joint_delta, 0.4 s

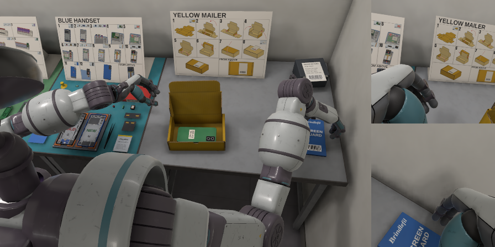R joints 36 28 14 94 -14 -105 68, 615 -657 46, -1 -1 -100, -5 -100 1, 96, tips 21 0 153, 30 116 155, 6 116 154. L joints 63 40 -63 120 23 -60 98, 663 -31 133, 11 -63 -77, -98 -18 0, 36, tips 22 -30 153, 30 -86 155, 6 -86 155. Torso joints 496. Base. Camera -84 -364 986, 58 17 -79, 16 -98 -10

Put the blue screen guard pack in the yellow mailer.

R487490501485495527512499t500501500i500500500m500500500 L500500500500500500500501t500500500i500499500m500500500 B500500500
